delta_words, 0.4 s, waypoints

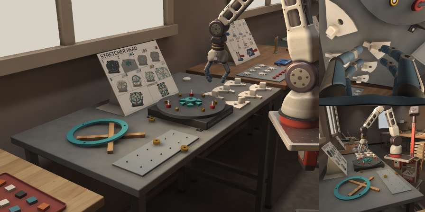R 267 469 1680, 1 99 15, -97 -2 23, 41, tips 18 -28 147, 18 29 147, -18 29 147, -18 -29 146. Base. Camera 584, -1 34 94, 100 2 0

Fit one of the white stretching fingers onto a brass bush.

R right 12 down 17 away 47 tipaway 1 cw 25 tipright 1 close 1t500500500i500499500m500500500r500500500 B500500500
